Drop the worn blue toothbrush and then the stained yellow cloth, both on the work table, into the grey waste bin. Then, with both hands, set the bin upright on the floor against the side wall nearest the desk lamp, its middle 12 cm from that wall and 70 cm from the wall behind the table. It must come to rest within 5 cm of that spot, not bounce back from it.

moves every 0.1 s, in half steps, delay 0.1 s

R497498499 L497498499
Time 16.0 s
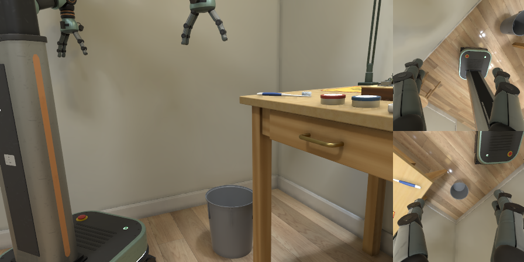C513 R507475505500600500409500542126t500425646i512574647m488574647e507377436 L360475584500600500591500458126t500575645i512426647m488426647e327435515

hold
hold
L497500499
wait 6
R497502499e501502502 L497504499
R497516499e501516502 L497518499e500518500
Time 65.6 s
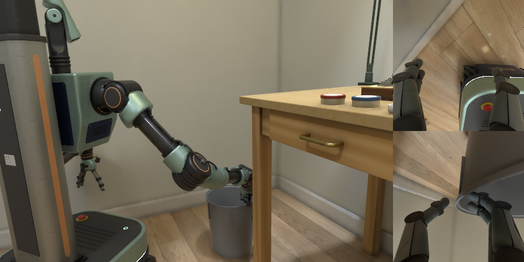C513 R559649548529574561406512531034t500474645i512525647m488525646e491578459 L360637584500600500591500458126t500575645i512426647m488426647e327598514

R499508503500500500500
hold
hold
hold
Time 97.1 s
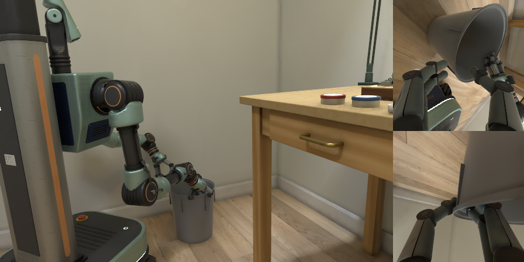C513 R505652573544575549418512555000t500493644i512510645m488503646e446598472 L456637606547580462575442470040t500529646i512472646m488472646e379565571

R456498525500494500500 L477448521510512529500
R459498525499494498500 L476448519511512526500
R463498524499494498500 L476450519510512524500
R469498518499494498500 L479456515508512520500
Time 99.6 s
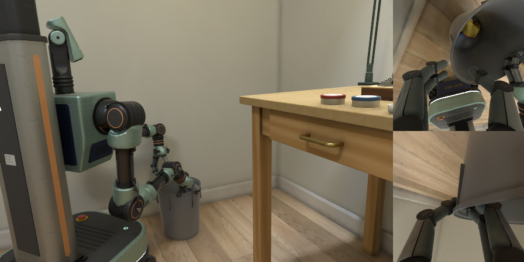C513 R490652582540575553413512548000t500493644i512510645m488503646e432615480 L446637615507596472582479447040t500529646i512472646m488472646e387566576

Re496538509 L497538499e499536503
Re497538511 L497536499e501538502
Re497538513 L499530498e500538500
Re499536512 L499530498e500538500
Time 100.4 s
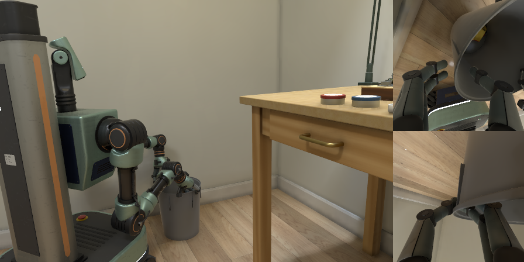C513 R490652582540575553413512548000t500493644i512510645m488503646e431630483 L446651615507596471582479447040t500529646i512472646m488472646e387582576

hold
hold
L499498498
hold
hold
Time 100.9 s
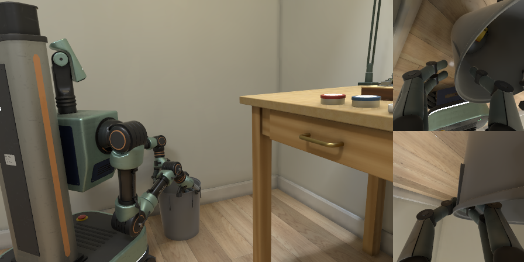C513 R490652582540575553413512548000t500493644i512510645m488503646e431631484 L446652615507596472582479447040t500529646i512472646m488472646e387584576

Rm500477486 Lt500497500i500502500m500502500
Lt500495500i500504500m500504500
Lt500495500i500504500m500504500
Lt500495500i500504500m500504500
Lt500495500i500504500m500504500
Lt500495500i500504500m500504500
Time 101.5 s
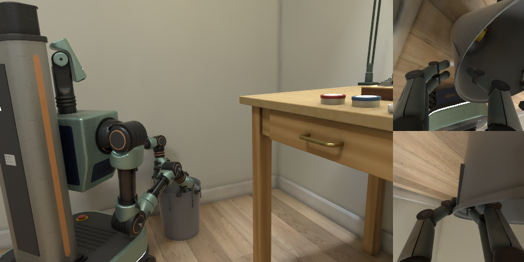C513 R490652582540575553413512548000t500493644i512510645m488503646e431631484 L446652615507596472582479447029t500523646i512476646m488477646e387584576

Lt500495500i500504500m500504500
Lt500495500i500504500m500504500
Lt500495500i500504500m500504500
Lt500495500i500504500m500504500
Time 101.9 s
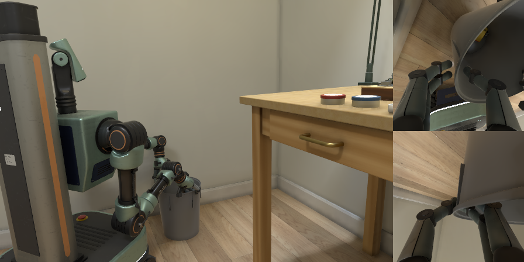C513 R490652582540575553413512548000t500493644i512510645m488503646e431631484 L446652615507596472582479447020t500518646i512480646m488481646e387584576

Lt500495500i500504500m500504500
Lt500495500i500504500m500504500
Lt500495500i500504500m500504500
Lt500495500i500504500m500504500
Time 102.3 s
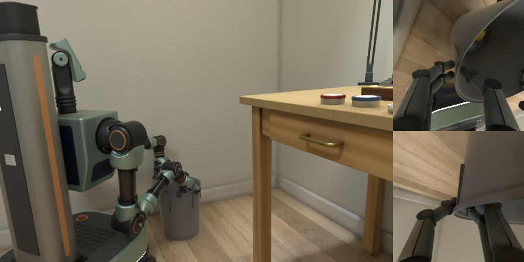C513 R490652582540575553413512548000t500493644i512510645m488503646e431631484 L446652615507596472582479447009t500511646i512485646m488485646e387584576

Lt500495500i500504500m500504500
Li500504500m500504500
Lt500499500i500504500m500499500
Lt500496498i500502499m500503499
Lt500483491i500511495m500513494
Ri500482492m500477487 Lt500473482i500520489m500522489
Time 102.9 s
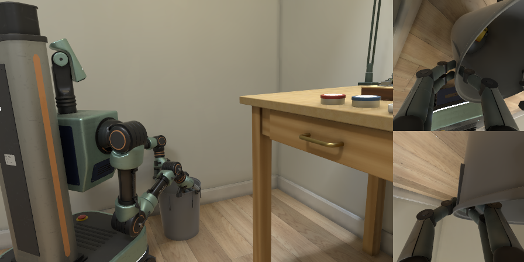C513 R490652582540575553413512548000t500493644i512510645m488503646e431631484 L446652615507596472582479447000t500506646i512490646m488488647e387584576

Lt500469477i500524486m500526486
Lt500470478i500524487
Lt500470479m500525487
Li500523488
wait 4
L498494501
hold
hold
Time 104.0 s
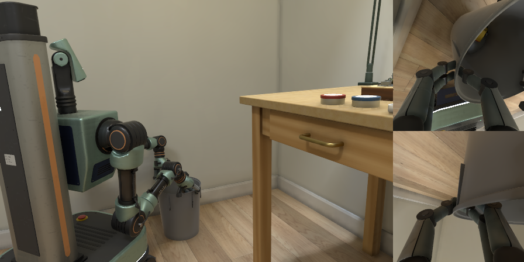C513 R490652582540575553413512548000t500493644i512510645m488504646e431631484 L446652615506596472582479447000t500504645i512491645m488490646e387584576

L497496499
hold
R500494500 L500492500
R504486503499498498500 L501484502500498500500
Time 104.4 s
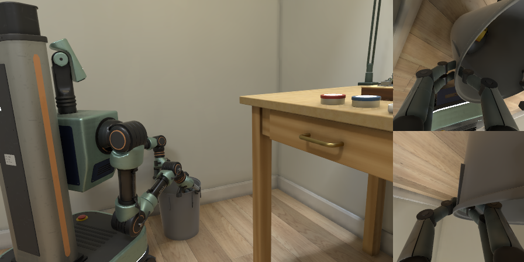C513 R490652582540575553413512548000t500493644i512510645m488504646e431631484 L446652615507596472582479447000t500504645i512491645m488490646e387584575

R509478509501496497500 L504476503500496500500
R519476519501490497500 L506476504500490500500
R526478529499484498500 L507476505499484498500
R534480541500480500500 L509476509499480498500
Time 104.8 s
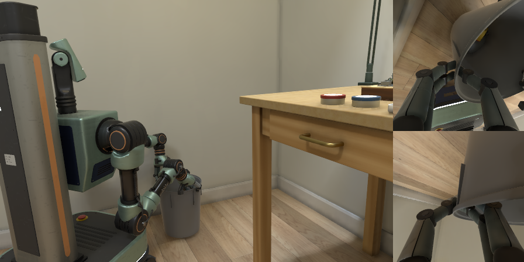C513 R492649584539574555412513545000t500493644i512510645m488504646e435631486 L447648616507596472584479450000t500504645i512491645m488490646e387583576

R536484549500476500500 L512482510500476500500
R537488555499472498500 L512488510500472500500
R537492560499470498500 L512492510499472498500
R536494562502470499500 L514494509499470498500
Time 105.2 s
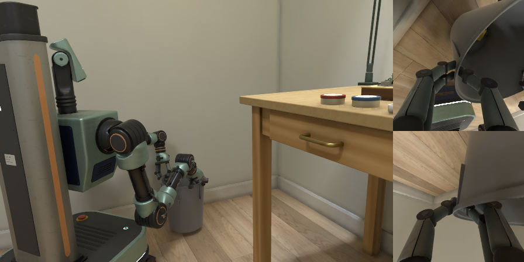C513 R500646595528575560405513529000t500493644i512510645m488503646e452629492 L450645618512596474592479466000t500504645i512491645m488490646e387581577

R532496562502470499500 L512494510500470500500
R527496565501470497500 L510496511500470500500
R523496567501470497500 L510496511500470500500
R520496566502470499500 L509496509502470499500
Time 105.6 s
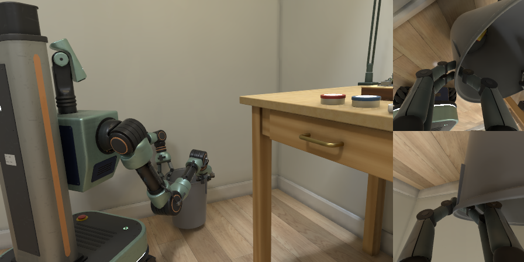C513 R507646609514575565401513507000t500493644i512510645m488504646e465623503 L453645620518596477597479488000t500504645i512491645m488490646e387580577

R515496564500470500500 L508494507501472497500
R510496564499472498500 L506496508499472498500
R505500563501472497500 L505498509500472500500
R501506555501474497500 L502506508500476500500
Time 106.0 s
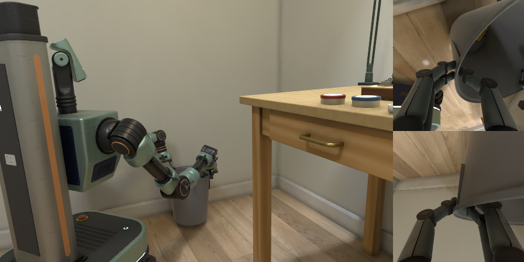C513 R510646624499575566402512485000t500493644i512510645m488504646e473613516 L455645623523596481597479510000t500504645i512491645m488490646e387583576

R500508547501478497500 L501510506500480500500
R497508538501484497500 L501508506502484499500
R497508529502488499500 L500508504502488499500
R498508521502490499500 L499508503499490498500
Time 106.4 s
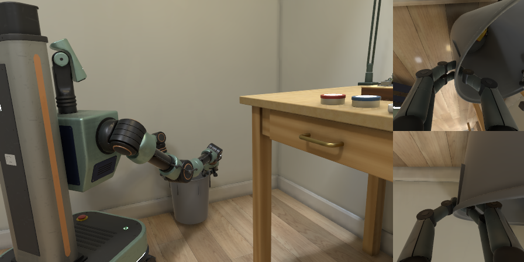C513 R510648634488575565406512469000t500493644i512510645m488504646e476601528 L456648624525596485595479525000t500504645i512491645m488490646e387584575

R498508514501494497500 L498506501499492498500
R497506508501496497500 L498504501
R497504504 L497504499500498500500
R498506501 L497504499
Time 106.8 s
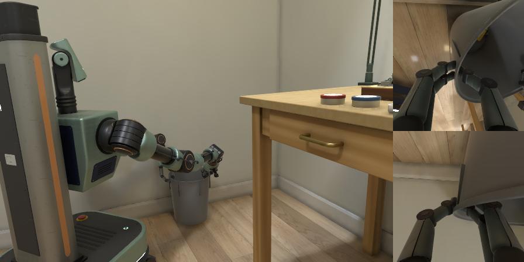C513 R510651638485575565408512464000t500493644i512510645m488504646e478593533 L456650625526596487593479530000t500504645i512491645m488490646e386584576

R498506501 L497504499
L497500499
hold
hold
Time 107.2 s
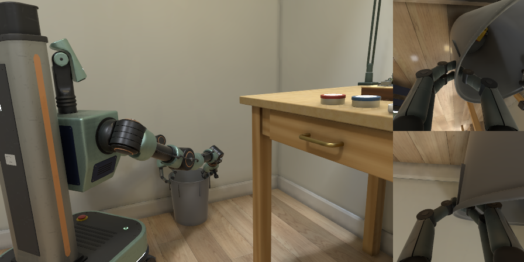C513 R510652639485575565408513464000t500493644i512510645m488504646e478591534 L456651625526596487593479531000t500504645i512491645m488490646e386583576

R499498498500498500500t500520488i500488495m500486493 L499500498t500481489i500515493m500516493
Rt500504498i500498499m500497499 Lt500497498i500503499m500503499
Rt500499500i500501500m500501500 Lt500501500i500499500m500499500
Rt500498500i500502500m500502500 Lt500502500i500498500m500497500
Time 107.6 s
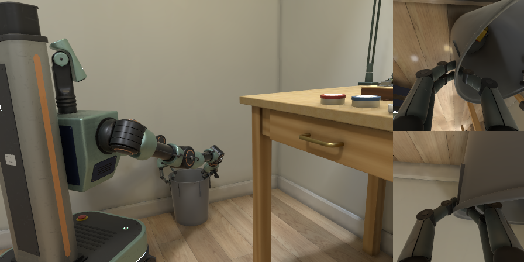C513 R510652639484575564408512463000t500492644i512510645m488504646e479589535 L456652625526596487593479531000t500505645i512491646m488490646e386583576

Rt500497499i500503500m500503499 Lt500502500i500497500m500497500
Rt500494500i500506501m500509500 Lt500508500i500494500m500494500
Rt500485500i500516501m500521500 Lt500518499i500484500m500486500
Rt500485501m500519501 Lt500519500i500485501m500486500
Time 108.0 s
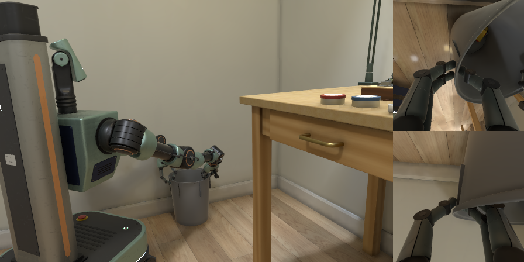C513 R510652639484575564408512463006t500488644i512514646m488508646e479590535 L456652625526596487593479531006t500509645i512487646m488486646e386583576

Rt500489501i500509501 Li500490500m500491500
Ri500503500 Li500496500
Li500499500
Rt500499500
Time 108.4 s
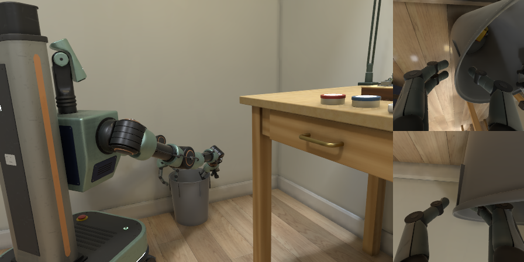C513 R510652639484575565408512463037t500473646i512527647m488527647e479590535 L456652625526596487593479531038t500528645i512473646m488473646e386583576

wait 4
R498496496 L496498497
hold
hold
L499496498
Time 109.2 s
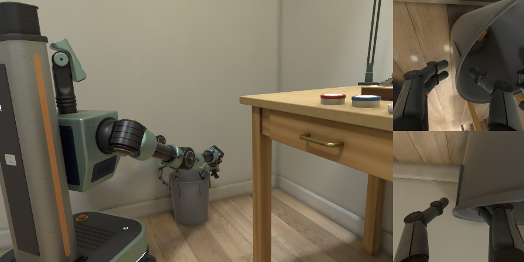C513 R510652639484575564408512463038t500472646i512527646m488527647e478590535 L456652625526596487593479531038t500528645i512473646m488473646e386584576

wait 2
R499492498 L497492499
R499482498e500488500 L497482499e499490498
R499470498e500472500 L498470496e499474498
R497456499e500464500 L499458498e501464497
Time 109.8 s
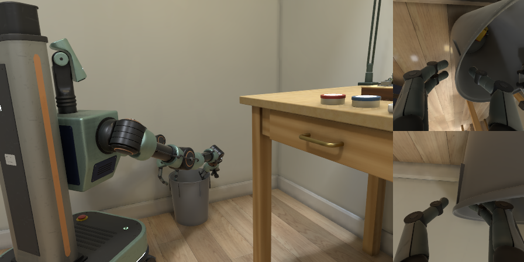C513 R510651639484575564408512463038t500472646i512527646m488527647e478590535 L456651625526596487593479531038t500528645i512473646m488473646e386584576

R496450497e498468496 L499452498e501466497
R496456497e499466498 L496458497e499466498
R499460498e500460500 L496460497e500462500
R499460498e500460500 L497460499e500462500
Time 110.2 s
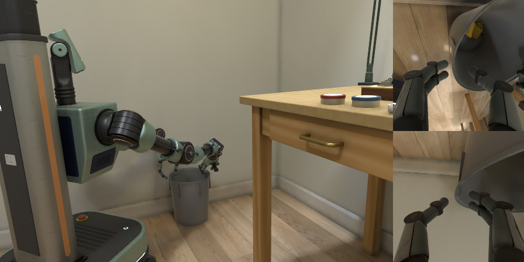C513 R510643639484575564408513463038t500472646i512527646m488527647e478583534 L456642625526596487593479531038t500528645i512473646m488473646e386577575

R499460498e500462500 L499460498e500460500
R496462497e500462500 L499464498e500462500
R497464499e499460503 L499466498e501460502
R497462499e499460503 L497464499e500462500
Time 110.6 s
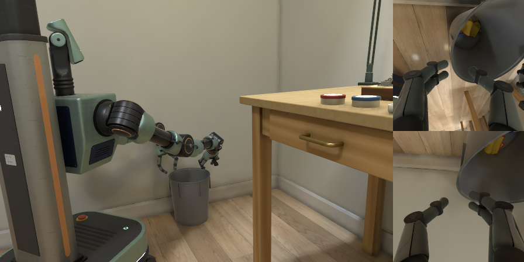C513 R510634639484575564408512463038t500472646i512527646m488527647e478576534 L456633625526596487593479531038t500528645i512473646m488473646e386569575

R499462498e500462500 L497462499e500464500
R498462496e500462500 L497462499e500462500
R499462498e501460502 L499464498e501460502
R499464498e501460502 L497464499e500462500
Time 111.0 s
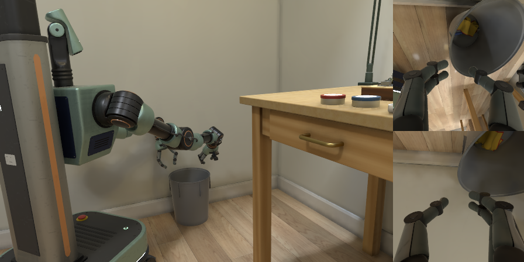C513 R510626639484575565408512463038t500472646i512527646m488527647e478568534 L456626625526596487593479531038t500528645i512473646m488473646e386561575

R499466498e499462503 L497466499e500464500
R496464497e500462500 L496464497e500464500
R496460497e498460501 L498462496e500460500
R496458497e499458503 L499460498e501458502
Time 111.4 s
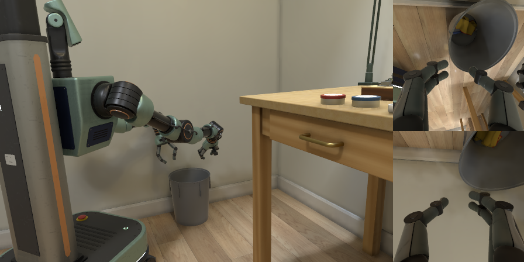C513 R510619639484575565408512463038t500472646i512527646m488527647e478560534 L456619625526596487593479531038t500528645i512473646m488473646e386554575

R499460498e501458502 L499462498e501458502
R499466498e502458504 L497466499e499460503
R499474498e501454506 L497474499e500458504
Re501466506 L497486499e499470503
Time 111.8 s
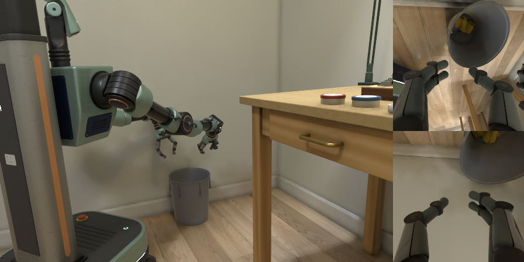C513 R510611639484575565408512463038t500472646i512527646m488527647e478552534 L456611625526596487593479531038t500528645i512473646m488473646e386546575

Le501488502
hold
hold
hold
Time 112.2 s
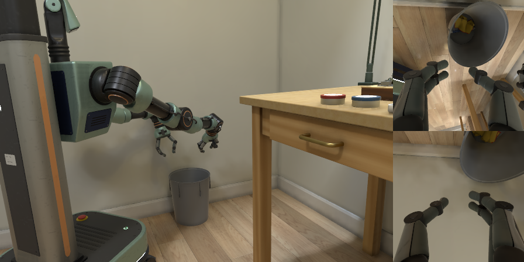C513 R510610639484575564408512463038t500472646i512527646m488527647e478549535 L456610625526596487593479531038t500528645i512473646m488473646e386542576

hold
hold
hold
hold
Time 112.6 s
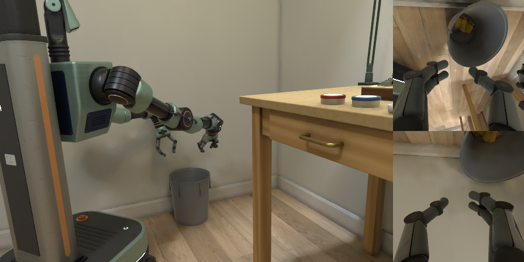C513 R510610639484575564408512463038t500472646i512527646m488527647e478549535 L456610625526596487593479531038t500528645i512473646m488473646e386542576

hold
hold
hold
hold
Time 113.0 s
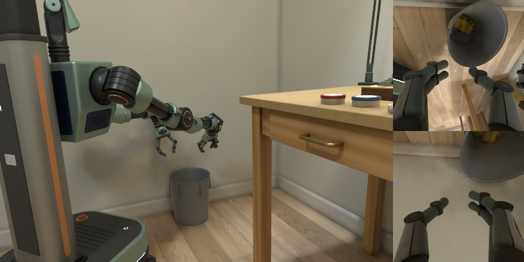C513 R510610639484575564408512463038t500472646i512527646m488527647e478549535 L456609625526596487593479531038t500528645i512473646m488473646e386542576

done
